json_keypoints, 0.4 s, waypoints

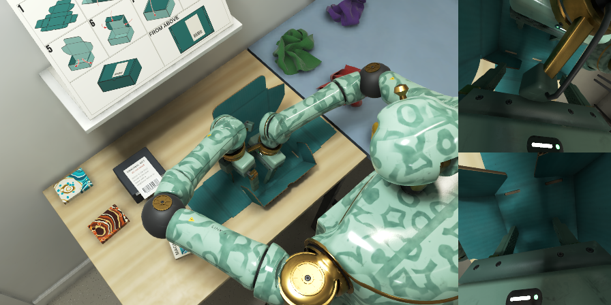R 429 26 17, 0 26 -96, 100 1 0, 70. L 426 102 98, -18 -2 -98, -98 -11 18, 110. Base. Camera 26 423 1253, 37 -27 -89, -63 -78 -3
{"right": {"points": [428.8, -5.3, 132.6, 383.4, 25.7, 16.8, 473.7, 27.0, 16.9]}, "left": {"points": [447.3, 104.8, 215.7, 362.6, 94.7, 109.2, 489.6, 109.5, 86.0]}, "base": [0.0, 0.0, 0.000]}

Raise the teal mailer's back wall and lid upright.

{"right": {"points": [428.8, -6.1, 124.5, 383.6, 24.6, 8.5, 473.9, 25.7, 8.8]}, "left": {"points": [436.2, 104.3, 205.3, 350.2, 93.0, 100.0, 476.7, 109.9, 75.1]}, "base": [0.0, -0.1, 0.000]}
